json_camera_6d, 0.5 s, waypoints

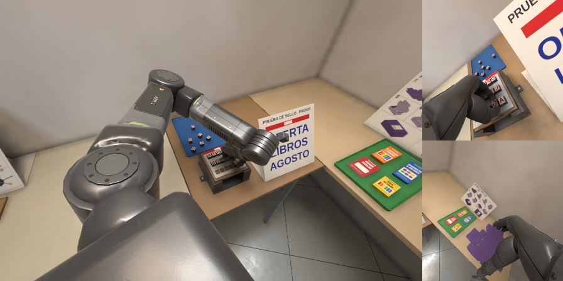R 565 -76 40, 0 69 73, 79 -45 42, 96, tips 15 -12 123, 21 106 124, 4 106 125, -13 107 122, -28 104 102. L 93 78 641, 0 69 73, 43 65 -62, 5, tips 15 -32 124, 16 -59 125, 7 -45 63, -10 -42 56, -22 -41 51. Base. Head 52 47. Camera 624, 0 -69 -73
{"right": {"position": [0.565, -0.076, 0.040], "rotation": [-0.612, -0.574, 0.544, 0.791, -0.446, 0.419], "gripper": 0.096, "thumb": [0.015, -0.012, 0.123], "index": [0.021, 0.106, 0.124], "middle": [0.004, 0.106, 0.125], "ring": [-0.013, 0.107, 0.122], "little": [-0.028, 0.104, 0.102]}, "left": {"position": [0.093, 0.078, 0.641], "rotation": [0.902, -0.317, 0.294, 0.432, 0.654, -0.621], "gripper": 0.005, "thumb": [0.015, -0.032, 0.124], "index": [0.016, -0.059, 0.125], "middle": [0.007, -0.045, 0.063], "ring": [-0.010, -0.042, 0.056], "little": [-0.022, -0.041, 0.051]}, "base": [0.000, 0.000, 0.000], "head": [0.912, 0.812]}

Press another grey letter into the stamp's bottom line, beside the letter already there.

{"right": {"position": [0.565, -0.075, 0.039], "rotation": [-0.613, -0.575, 0.543, 0.790, -0.445, 0.421], "gripper": 0.096, "thumb": [0.015, -0.012, 0.123], "index": [0.021, 0.106, 0.124], "middle": [0.004, 0.106, 0.125], "ring": [-0.013, 0.107, 0.122], "little": [-0.028, 0.104, 0.102]}, "left": {"position": [0.093, 0.089, 0.650], "rotation": [0.902, -0.317, 0.294, 0.432, 0.654, -0.621], "gripper": 0.000, "thumb": [0.018, -0.053, 0.116], "index": [0.020, -0.038, 0.116], "middle": [0.007, -0.045, 0.063], "ring": [-0.011, -0.043, 0.056], "little": [-0.021, -0.041, 0.051]}, "base": [0.000, 0.000, 0.000], "head": [0.912, 0.812]}
